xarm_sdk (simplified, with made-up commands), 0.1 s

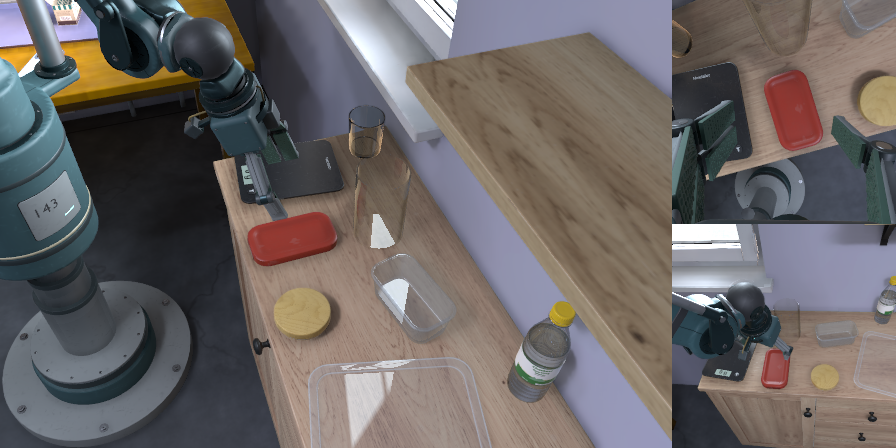R 625 169 151, 19 24 -95, 54 -84 -11, 126. Camera 1118 -455 896, -35 58 -73, 85 53 2
arm.set_servo_cartesian([625.0, 168.7, 151.0, -173.6, -17.0, 30.9])
arm.set_gripper_position(652)

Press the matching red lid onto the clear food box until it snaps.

arm.set_servo_cartesian([633.3, 167.3, 120.0, -177.9, -19.3, 44.2])
